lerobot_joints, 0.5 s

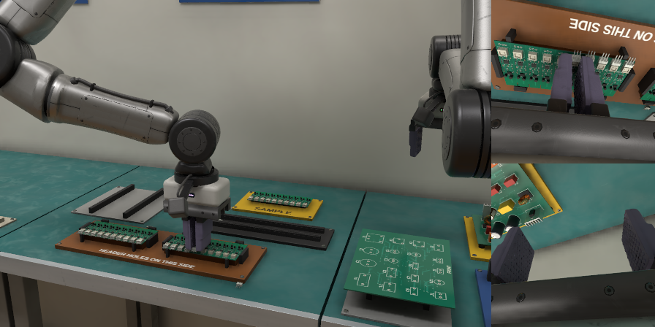R joints -31 4 -3 138 -1 -99 20, 215 -239 953, 13 -4 -99, 26 97 0, 94. L joints -34 36 -65 120 -17 -75 72, -49 138 838, 0 0 -100, 3 100 0, 8. Torso joints 540. Base. Camera -724 -172 1186, 91 31 -28, 32 -95 0
{"right_j1.pos": -31.2, "right_j2.pos": 4.3, "right_j3.pos": -2.9, "right_j4.pos": 137.8, "right_j5.pos": -0.6, "right_j6.pos": -99.4, "right_j7.pos": 19.8, "right_grip.pos": 100, "left_j1.pos": -33.7, "left_j2.pos": 36.5, "left_j3.pos": -64.8, "left_j4.pos": 119.6, "left_j5.pos": -17.5, "left_j6.pos": -74.7, "left_j7.pos": 72.2, "left_grip.pos": 8, "t1.pos": 540.0, "forward.pos": 0.0, "left.pos": 0.0, "turn_left.pos": 0.0}

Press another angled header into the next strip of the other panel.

{"right_j1.pos": -31.2, "right_j2.pos": 4.3, "right_j3.pos": -2.9, "right_j4.pos": 137.8, "right_j5.pos": -0.6, "right_j6.pos": -99.4, "right_j7.pos": 19.8, "right_grip.pos": 100, "left_j1.pos": -33.5, "left_j2.pos": 36.4, "left_j3.pos": -64.7, "left_j4.pos": 119.5, "left_j5.pos": -17.3, "left_j6.pos": -74.7, "left_j7.pos": 72.1, "left_grip.pos": 13, "t1.pos": 540.0, "forward.pos": 0.0, "left.pos": 0.0, "turn_left.pos": 0.0}
